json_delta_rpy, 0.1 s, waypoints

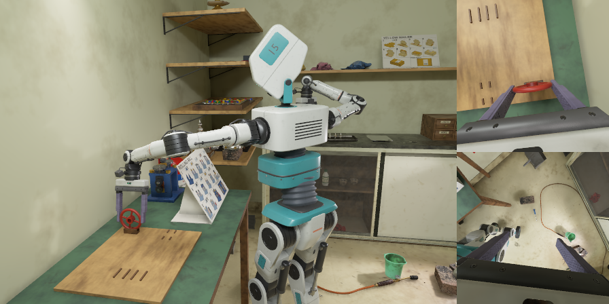R 300 -399 340, 0 0 -100, 0 -100 0, 128. L 289 669 72, -18 19 -97, 74 67 -1, 96. Base. Camera -958 1050 659, 79 -56 -24, -58 -81 -2

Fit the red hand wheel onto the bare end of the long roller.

{"right": {"position": {"x": 0.2, "y": -0.5, "z": -0.9}}, "left": {"position": {"x": -19.4, "y": 6.4, "z": 4.8}, "rotation": {"roll": 0.6, "pitch": -0.3, "yaw": 0.4}, "grip": 0.67}}
